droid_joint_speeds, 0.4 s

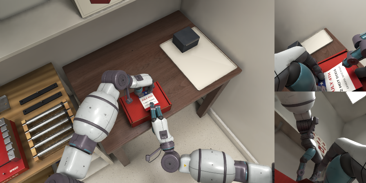R joints 9 25 -49 100 -99 -73 107, 562 -130 868, 91 -31 -28, 26 -9 96, 17, tips 22 30 153, 24 80 155, 9 55 93. L joints 61 16 -67 75 79 -58 -43, 666 -150 846, -2 -6 -100, -6 100 -6, 18, tips 22 -39 153, 30 -77 155, 6 -77 154. Torso joints 557. Base. Camera 263 86 1754, 42 -20 -89, -51 -86 -5

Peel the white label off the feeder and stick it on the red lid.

[-0.24, 0.06, -0.05, 0.42, -0.08, -0.07, -0.26, 0.87, -0.002, 0.009, 0.000, 0.000, 0.005, 0.000, 0.000, 0.000, 0.000, 0.02, 0.01, -0.04, 0.02, 0.01, 0.02, 0.03, 0.84, -0.004, 0.001, 0.001, 0.000, 0.000, 0.000, 0.000, 0.000, 0.000, 0.000, 0.000, 0.000, 0.000]
